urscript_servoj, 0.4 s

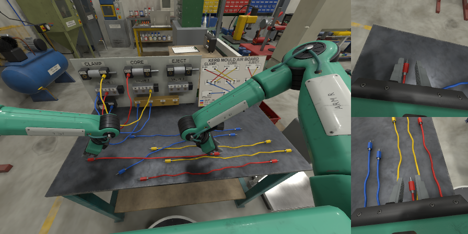R joints 107 23 -128 122 -90 101 3, 431 -232 870, 1 -71 -70, -100 -2 1, 26. L joints 102 45 -124 121 -105 108 -11, 463 350 868, -3 71 -71, 100 4 0, 26. Torso joints 569. Base. Head -6 44. Camera 137 -7 1364, 71 -7 -70, -10 -100 0
servoj([1.8646, 0.4005, -2.2268, 2.1333, -1.5646, 1.7638, 0.0551]) # right
rq_move(196) # right
servoj([1.7817, 0.7802, -2.1569, 2.1175, -1.8342, 1.8887, -0.1961]) # left
rq_move(196) # left
set_torso([0.569])
set_base([0.000, 0.000, 0.0000])
set_head([-0.0989, 0.7683])

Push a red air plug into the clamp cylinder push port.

servoj([1.7985, 0.3762, -2.2543, 2.0891, -1.6165, 1.7363, 0.0681]) # right
rq_move(207) # right
servoj([1.7318, 0.7664, -2.1773, 2.1089, -1.8894, 1.8558, -0.1747]) # left
